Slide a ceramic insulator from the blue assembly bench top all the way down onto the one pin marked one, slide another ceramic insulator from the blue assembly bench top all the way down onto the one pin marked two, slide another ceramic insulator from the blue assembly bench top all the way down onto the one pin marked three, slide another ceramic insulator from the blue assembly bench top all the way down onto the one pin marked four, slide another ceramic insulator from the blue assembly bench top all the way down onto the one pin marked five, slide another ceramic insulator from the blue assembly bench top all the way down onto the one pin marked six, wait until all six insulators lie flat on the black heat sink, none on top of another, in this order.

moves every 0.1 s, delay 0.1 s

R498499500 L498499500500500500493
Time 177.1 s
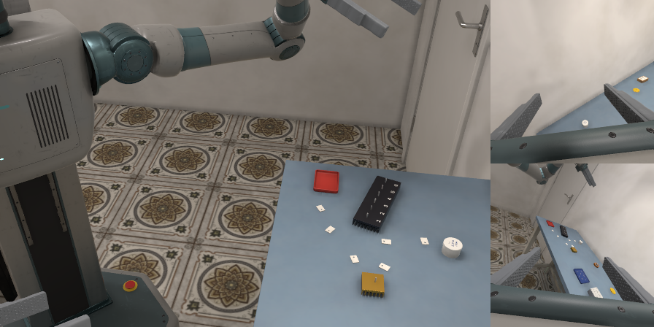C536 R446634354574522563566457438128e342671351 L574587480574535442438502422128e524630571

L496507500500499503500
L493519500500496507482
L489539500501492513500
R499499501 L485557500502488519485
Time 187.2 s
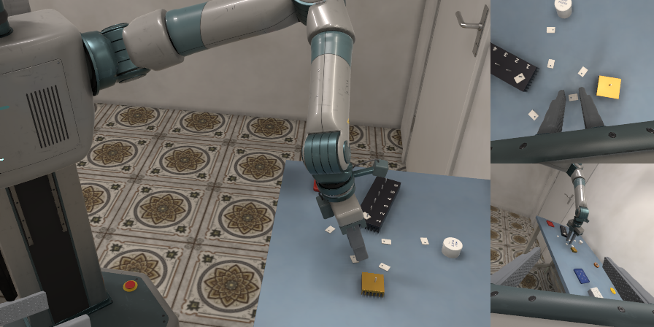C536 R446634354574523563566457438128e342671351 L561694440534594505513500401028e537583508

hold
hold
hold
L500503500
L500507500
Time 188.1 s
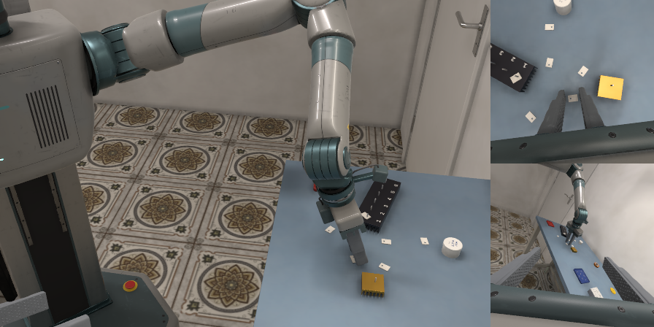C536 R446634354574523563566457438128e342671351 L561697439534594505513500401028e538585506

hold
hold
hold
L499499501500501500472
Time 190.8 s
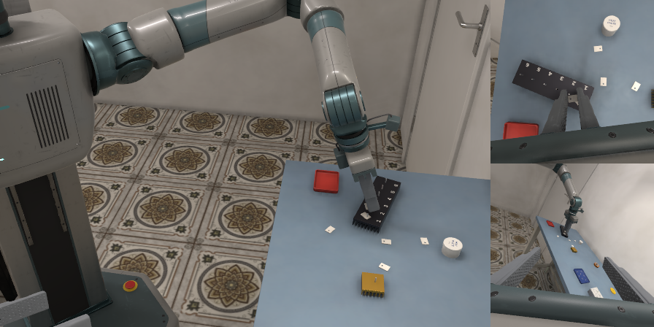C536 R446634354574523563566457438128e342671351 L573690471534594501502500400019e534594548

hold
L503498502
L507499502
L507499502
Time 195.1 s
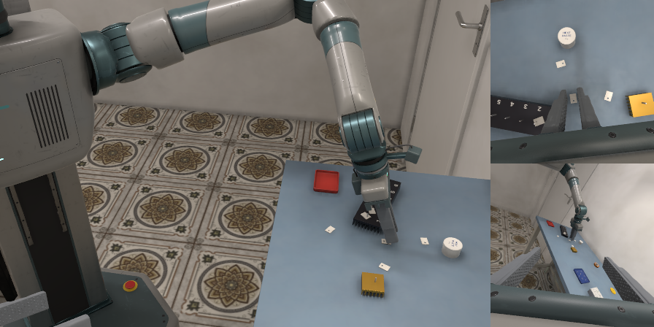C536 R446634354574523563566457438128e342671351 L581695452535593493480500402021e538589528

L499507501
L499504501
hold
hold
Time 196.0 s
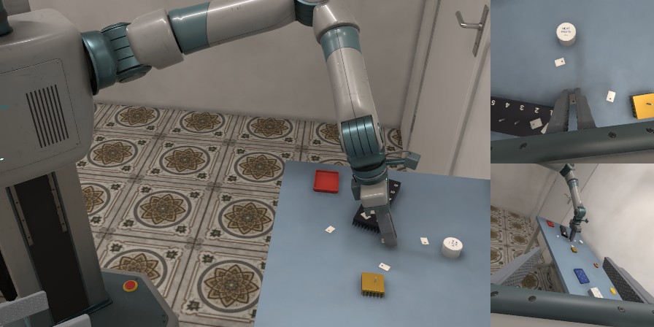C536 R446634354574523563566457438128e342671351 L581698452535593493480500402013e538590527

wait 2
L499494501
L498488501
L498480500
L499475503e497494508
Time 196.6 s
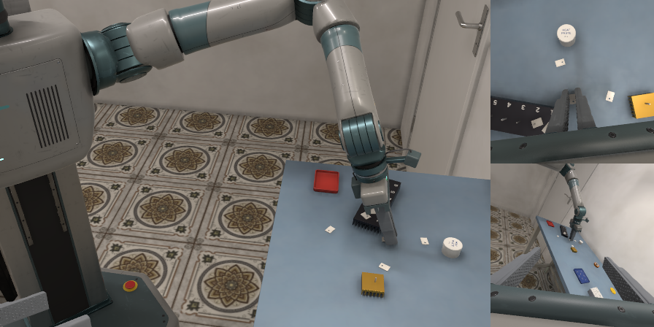C536 R446634354574523563566457438128e342671351 L581697452535593493480500402013e538589527

L501473515e496499522
L502475530500501500500
L503482545500502500500
L504491553
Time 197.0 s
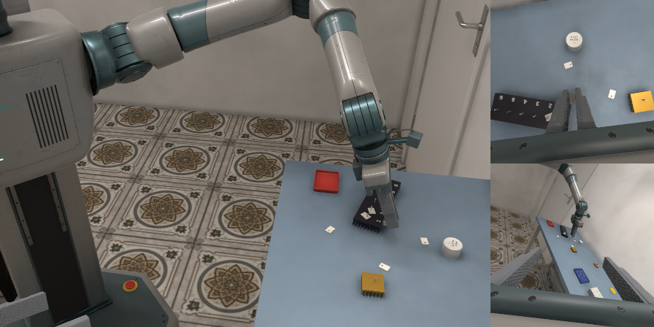C536 R446634354574522563566457438128e342671351 L581688458535593492480500402013e536589535

L503498550501502500500
L503503543
L501505530501501500500
L501506519501501500500
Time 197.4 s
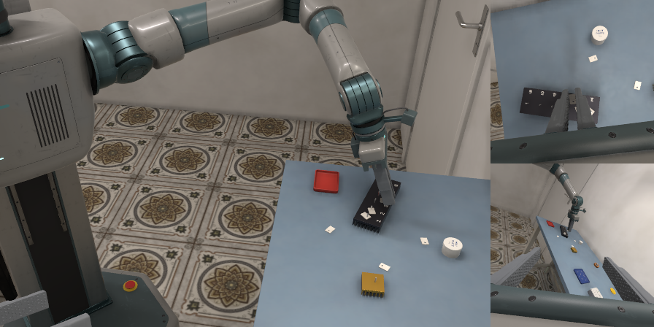C536 R446634354574523563566457438128e342671351 L583688474535593491477500403013e532599555

L500505510
hold
hold
hold
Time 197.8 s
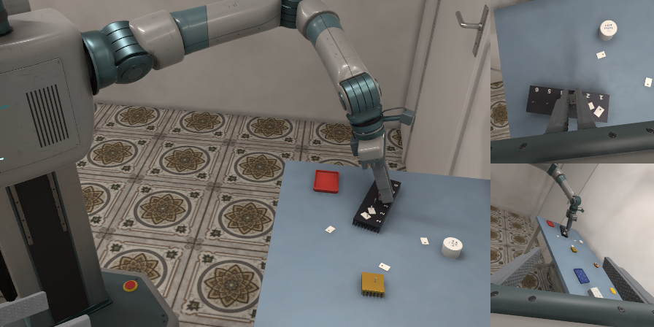C536 R446634354574523563566457438128e342671351 L583690477534594492477500403013e531604560

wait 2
L493498503
L489499505
L489499504
L493500503
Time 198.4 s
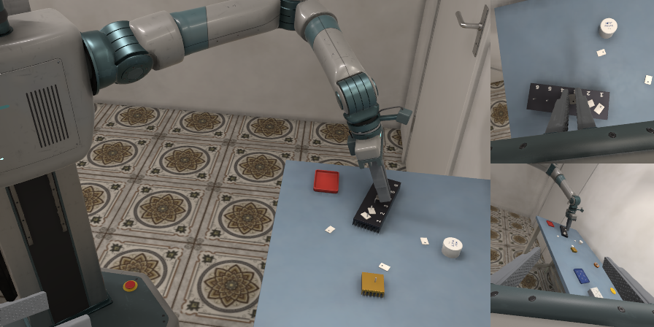C536 R446634354574523563566457438128e342671351 L581690478534594492477500403013e530606562

L497501501
L499502501
L499502500
L499502501
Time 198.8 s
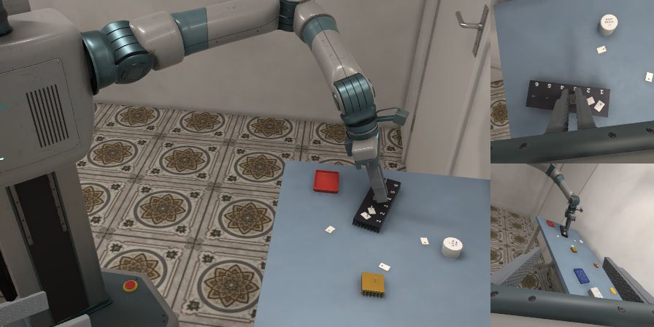C536 R446634354574523563566457438128e342671351 L580690479534594492477500403013e530607563

hold
hold
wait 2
L498502501
L498504501
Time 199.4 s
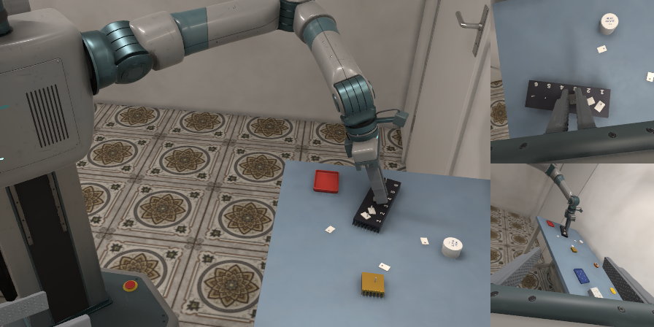C536 R446634354574523563566457438128e342671351 L580691479534594492477500403013e530607562

L499505500
L499504500500500500514
L499501500500500500509
hold
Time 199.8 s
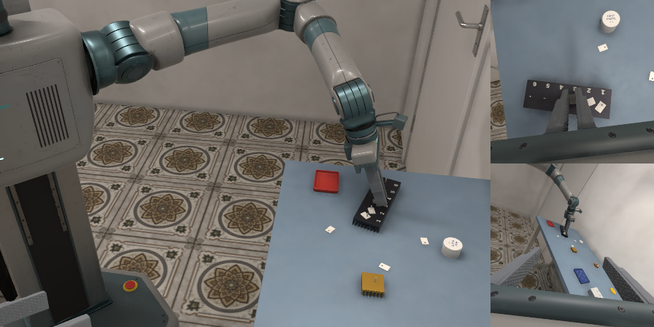C536 R446634354574523563566457438128e342671351 L580693479534594492477500403014e530607562

hold
hold
hold
L498491501
L500484499
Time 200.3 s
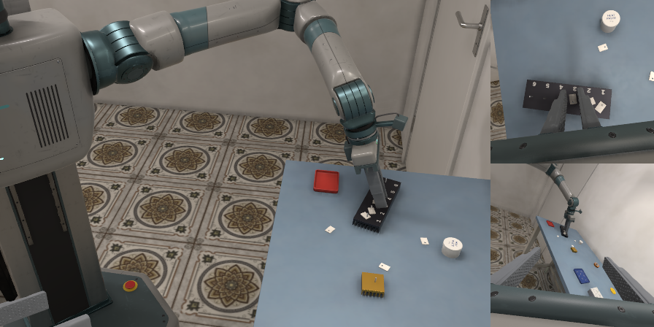C536 R446634354574523563566457438128e342671351 L580693479534594492477500403022e530607562

L508479489500498499500e506479482
L519481477500495499506
L528487463500493499500
L534493454500492499500
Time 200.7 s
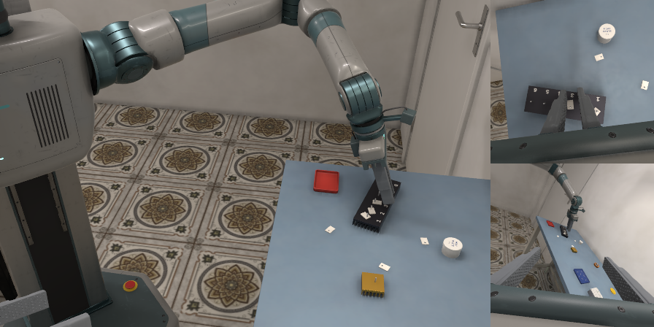C536 R446634355574523563566457438128e342671351 L584688474535593493480500402022e531602558

L536498451499491499500
L535503453499491499500
L528509462499492499500
L519515472499494499500
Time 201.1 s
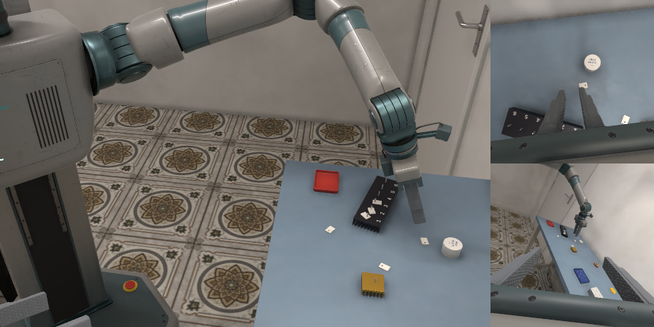C536 R446634354574523563566457438128e342671351 L597688458536593497490501400028e537588532

L510516485499496499500
L504514494
hold
hold
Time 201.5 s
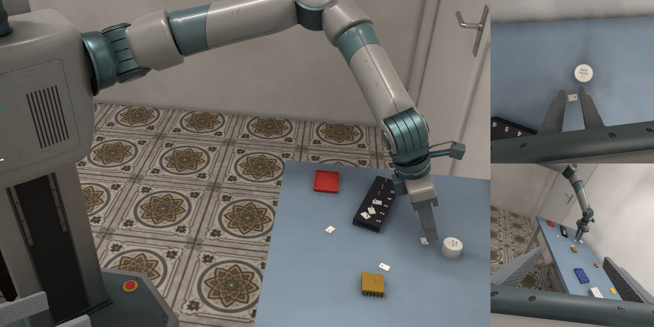C536 R446634354574523563566457438128e342671351 L601694452537593498495500400028e539589519

hold
L499499501
hold
L499500501
L499503501
L500508501
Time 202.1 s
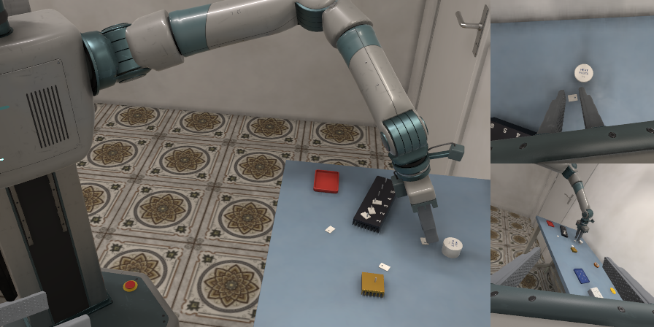C536 R446634354574523563566457438128e342671351 L601694452537593498495500400028e539590519

L500510501
L500509501
L499505500e500498489
L498503501e500496487
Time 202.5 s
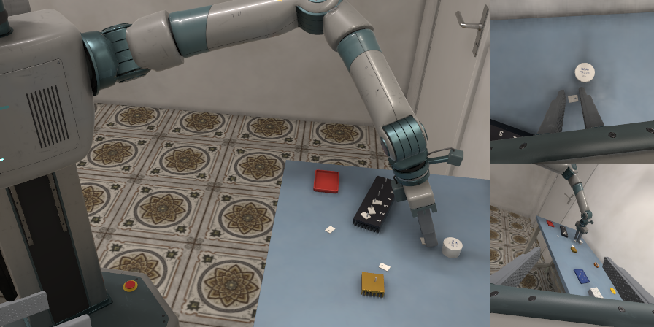C536 R446634354574523563566457438128e342671351 L601698452537593498495500400028e539591518

hold
hold
hold
L498500500500500500472
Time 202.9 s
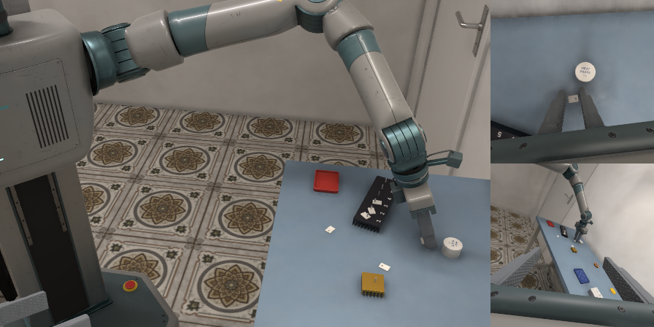C536 R446634354574523563566457438128e342671351 L601698453537593498495500400028e539589516

hold
hold
L499500500
hold
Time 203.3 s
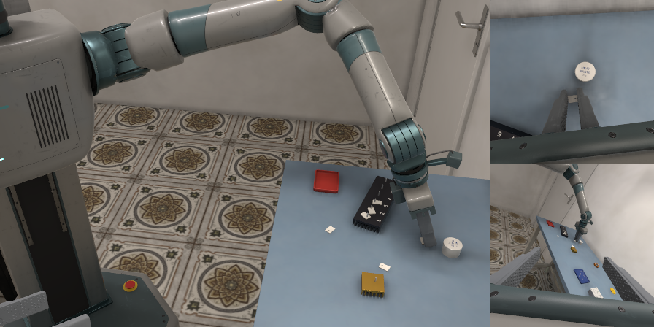C536 R446634354574523563566457438128e342671351 L601698453537593498495500400019e539589516

hold
L499495501
L499489501
L499480501
L497474502500499500500
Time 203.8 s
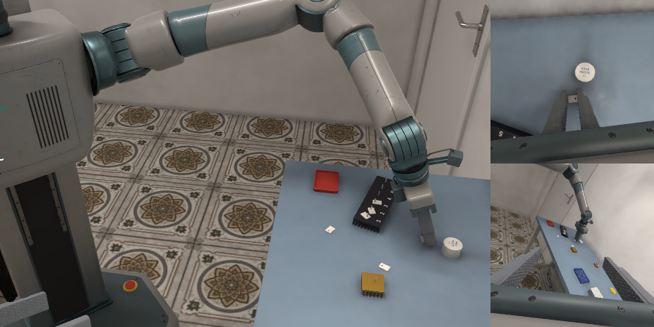C536 R446634354574523563566457438128e342671351 L601697453537593498495500400019e539589516

L490472513500494500500
L481474527500488500500
L473482542500482500500
L467490551500479500500
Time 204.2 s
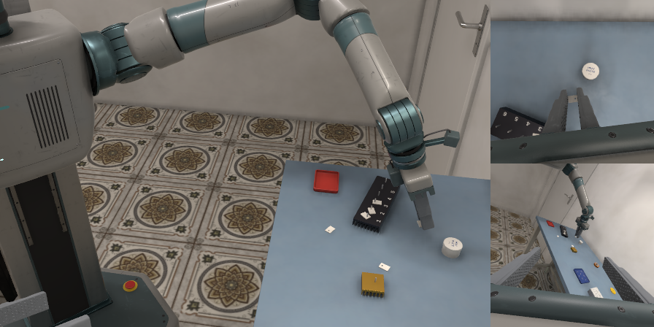C536 R446634354574522563566457438128e342671351 L598688458537593501503499400019e537585522

L464496555501477501500
L464499554501476501500
L467501549501475501500
L472503542501476500500
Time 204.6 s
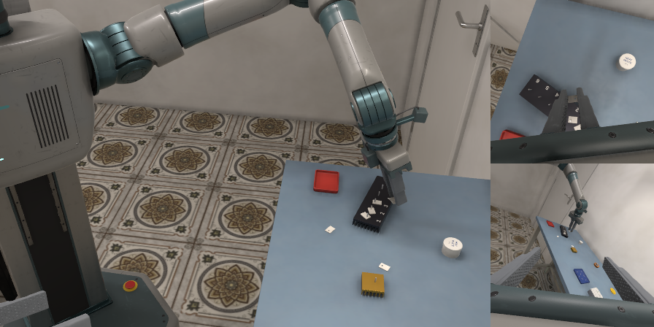C536 R446634354574522563566457438128e342671351 L586687476536593510529499404019e534583537

L479505531501480500500
L486506520501485500500
L492505511501491501500
L496502505
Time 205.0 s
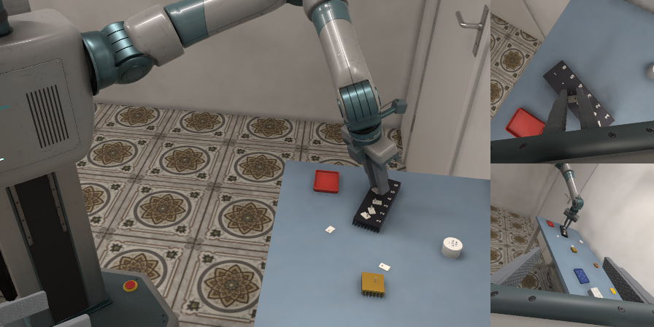C536 R446634354574523563566457438128e342671351 L580689486532593518550499413019e533585544

hold
hold
L503499504
L507500507
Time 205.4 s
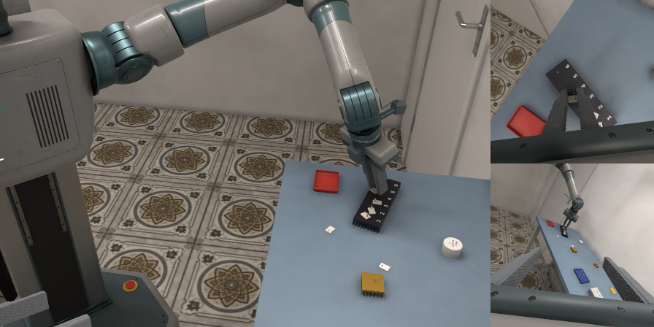C536 R446634354574523563566457438128e342671351 L579689487531593519552500415019e533585544

hold
L503500504
L500500501
L499501500
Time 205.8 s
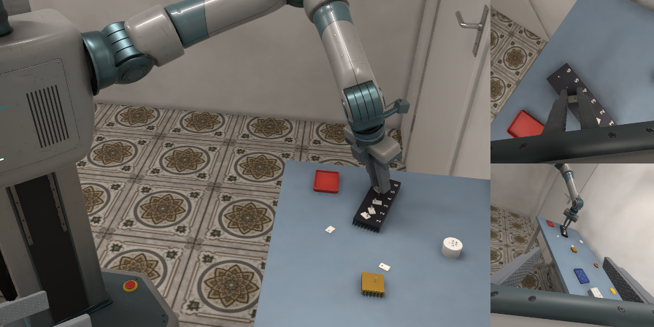C536 R446634354574523563566457438128e342671351 L581690488531593519552500415019e533586545

L499502500
L499503501
hold
hold
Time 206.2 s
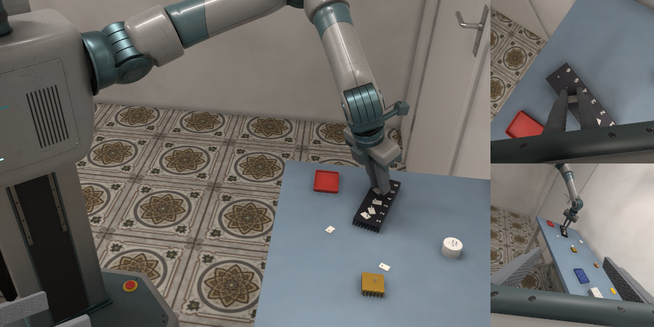C536 R446634354574523563566457438128e342671351 L582691488531593519552500415019e533586545

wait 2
L499501500
L499504500
L499505500
L499504500500500500514
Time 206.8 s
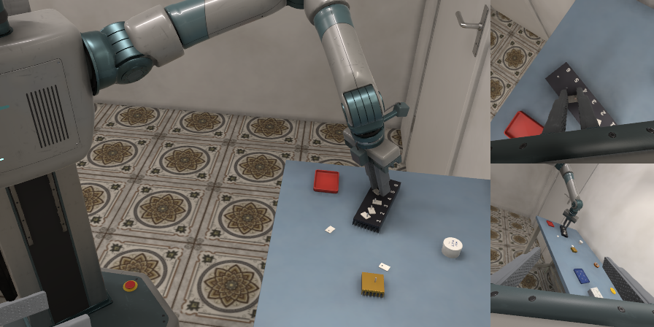C536 R446634354574523563566457438128e342671351 L582692488531593519552500415019e533586544

L498501500500500500509
hold
L498499501
hold
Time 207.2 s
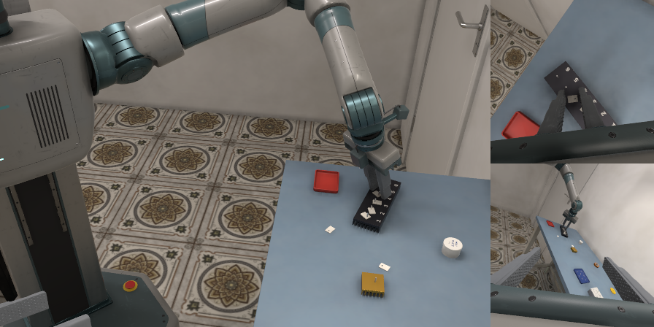C536 R446634354574523563566457438128e342671351 L582693488531593519552500415028e534587543

hold
L499491501
L499484499500499500500e499497501
L497479486500497499500
L495482471500494499500
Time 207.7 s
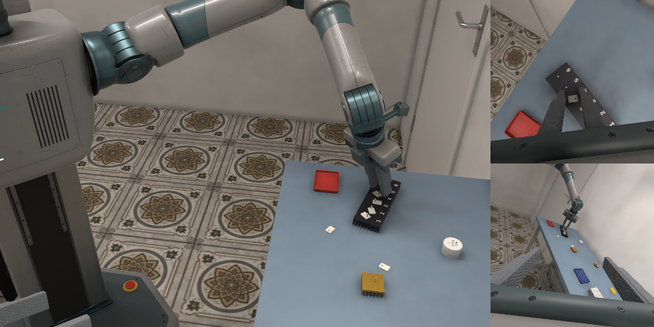C536 R446634354574523563566457438128e342671351 L582691488531593519552500415028e533586544

L493487455500492500500
L492493445500490500500
L491497440500489500500
L490498439499488500500
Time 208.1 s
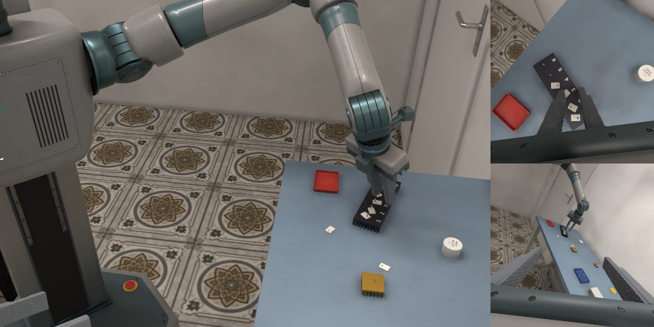C536 R446634354574523563566457438128e342671351 L580687473529593523561500420028e535580530

L490499439499488501500
L490499439499489500500
L490501441499489500500
L491504444499489500500
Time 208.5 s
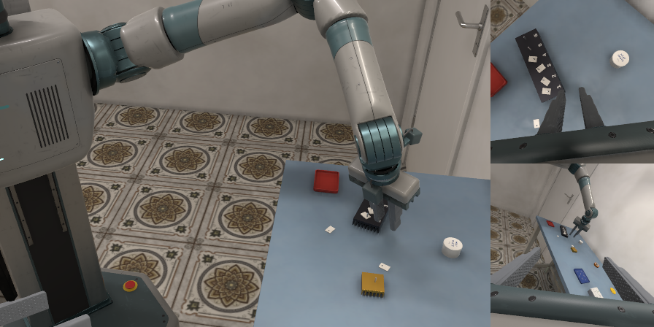C536 R446634354574523563566457438128e342671351 L577687452526593527571501430028e535578505

L492510456499490500500
L494516468499492500500
L497517483499495500500
L498514493
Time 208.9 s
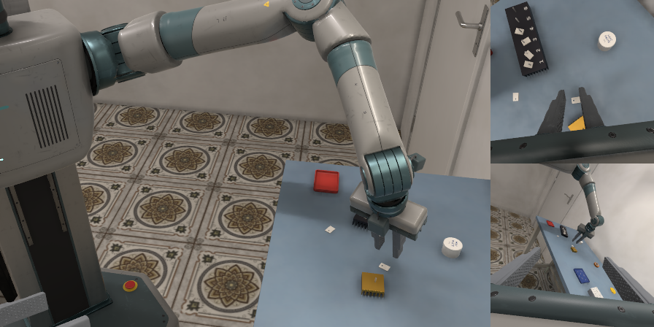C536 R446634354574523563566457438128e342671351 L575691437522593529579500439028e533582486

R499499501 L499508499
hold
hold
L500499501
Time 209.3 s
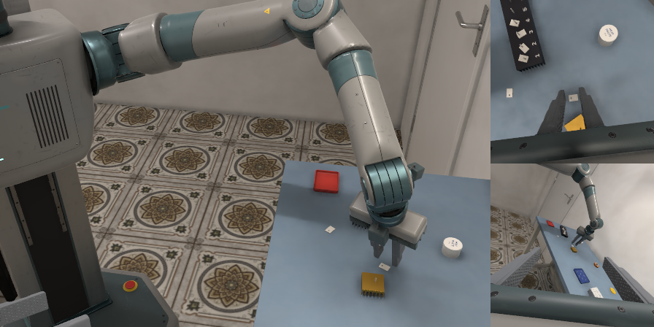C536 R446634354574523563566457438128e342671351 L574694435522593529580500440028e534585484

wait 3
L499503501
L499508501500501500500
L499511501
L499510500
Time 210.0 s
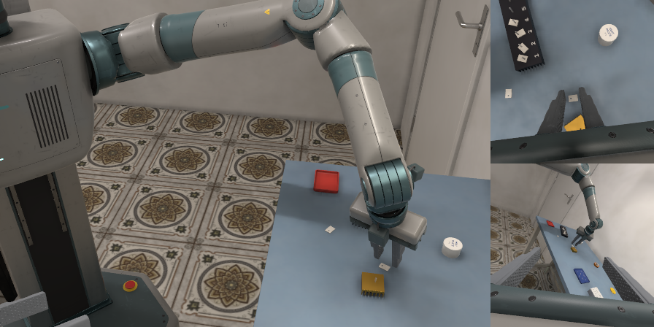C536 R446634354574523563566457438128e342671351 L575695436522593529580500439028e534585484

L499506500
L499503500
hold
hold
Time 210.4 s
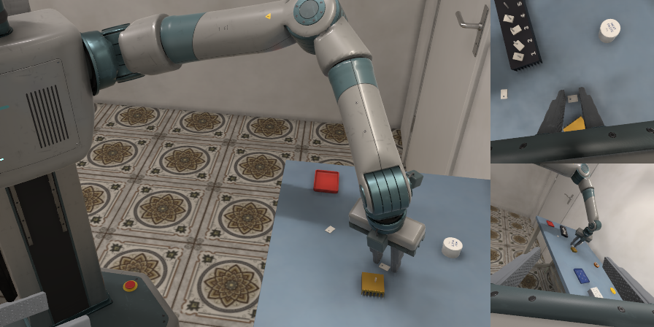C536 R446634354574523563566457438128e342671351 L575698436522593529579500439028e534587483

L499500501500500500472
hold
hold
hold
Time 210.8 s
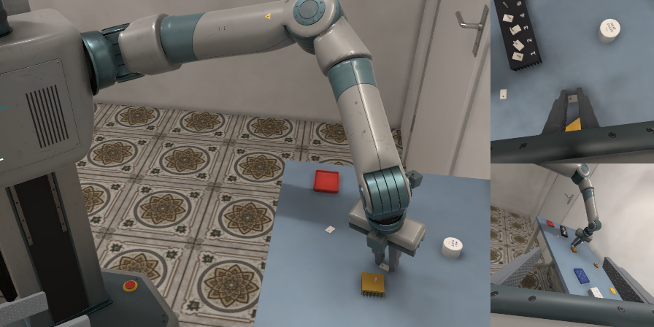C536 R446634354574522563566457438128e342671351 L575698435522593528579500439019e534587483

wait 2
L498495501
L498489501
L499480501
L500474503500501500500
L501473515500506500500
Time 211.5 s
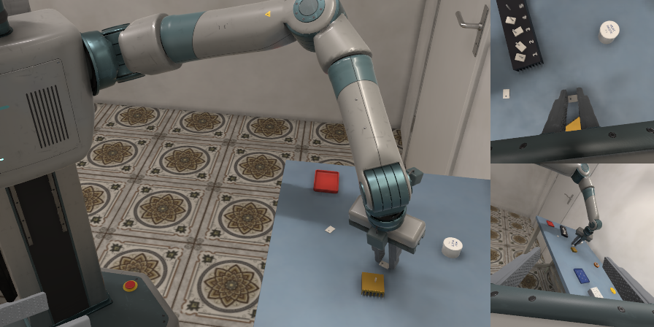C536 R446634354574523563566457438128e342671351 L575696436522593528579500439019e534585484

L504475529500511500500
L506482545500517500500
L508489554500521500500
L508496559501523500500
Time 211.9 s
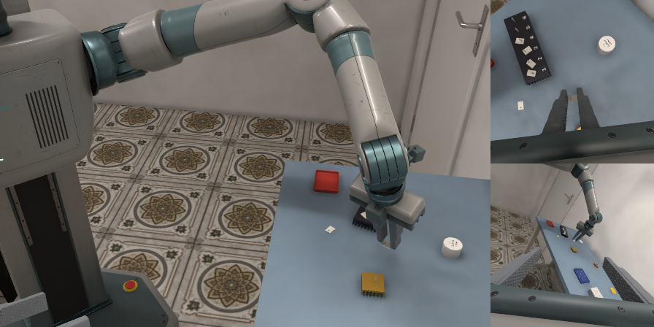C536 R446634354574522563566457438128e342671351 L576687443525593526572500430019e534579495

L509499559501524500500
L508499559501524500500
L508499559500523500500
L507499557500523500500
